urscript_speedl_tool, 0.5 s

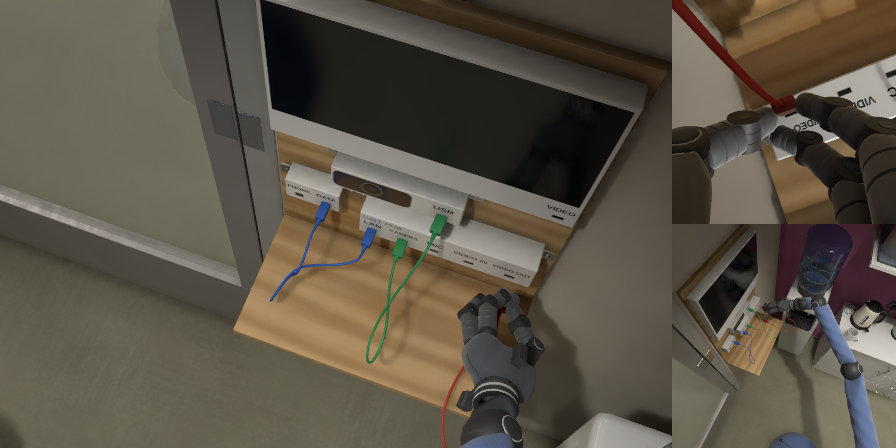R 259 1218 441, 22 49 84, -80 -40 45, 3, tips 0 -16 175, 15 19 179, -15 -1 174. Base. Camera 1398, 1 90 43, 100 -1 0

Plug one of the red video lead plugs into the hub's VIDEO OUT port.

speedl(in_tool([-0.009, 0.011, 0.015, 0.09, -0.06, -0.20]), a=5)
rq_move(255)
set_thumb([0.000, 0.000, 0.000])
set_index([0.000, 0.000, 0.000])
set_middle([0.000, 0.000, 0.000])
set_base([0.000, 0.000, 0.000])
